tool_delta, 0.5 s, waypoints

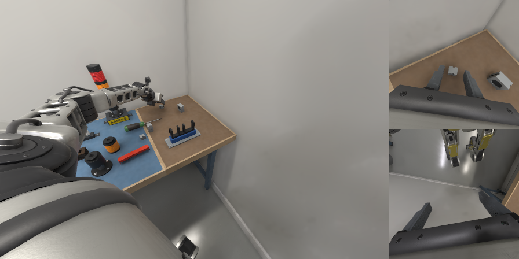R 239 141 -12, 0 100 0, -82 0 57, 110. L -220 412 715, 15 71 69, 98 0 -22, 44. Base. Head 35 42. Camera 468, 0 67 74, 100 0 0

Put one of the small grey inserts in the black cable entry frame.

R500500500500500500500 L487500537500500500496 B500500500
